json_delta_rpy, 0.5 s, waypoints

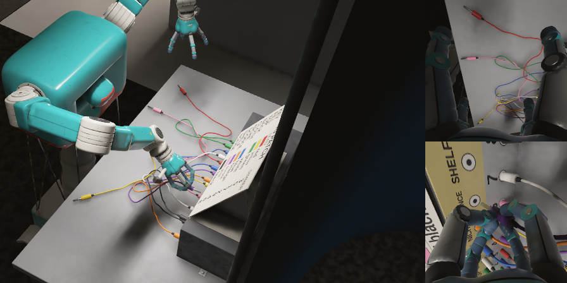R 549 -108 126, 73 0 -69, -47 72 -51, 10, tips 0 -7 118, 16 0 123, 0 16 122, -5 0 116. L 291 357 297, 16 0 -99, 69 71 11, 126, tips 0 73 123, 73 0 123, 0 -73 123, -73 0 123. Base. Camera 898 -1080 1513, -19 64 -74, 90 42 13

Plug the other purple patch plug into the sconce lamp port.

{"right": {"position": {"x": 15.2, "y": 0.5, "z": 0.0}, "rotation": {"roll": 0.1, "pitch": -1.4, "yaw": -0.5}, "grip": 0.00, "thumb": {"thumb_x": 0.0, "thumb_y": 5.1, "thumb_z": -3.3}, "index": {"index_x": -22.8, "index_y": 0.0, "index_z": -13.9}, "middle": {"middle_x": 0.0, "middle_y": -21.8, "middle_z": -13.2}, "ring": {"ring_x": 8.5, "ring_y": 0.0, "ring_z": -5.1}}, "left": {"position": {"x": 0.6, "y": -0.5, "z": -0.5}, "thumb": {"thumb_x": 0.0, "thumb_y": -0.4, "thumb_z": -0.3}, "index": {"index_x": -0.1, "index_y": 0.0, "index_z": 0.1}, "middle": {"middle_x": 0.0, "middle_y": 0.1, "middle_z": 0.1}, "ring": {"ring_x": 0.1, "ring_y": 0.0, "ring_z": 0.1}}, "base": {"forward": 0.5, "left": 0.0, "turn_left": 0.0}}
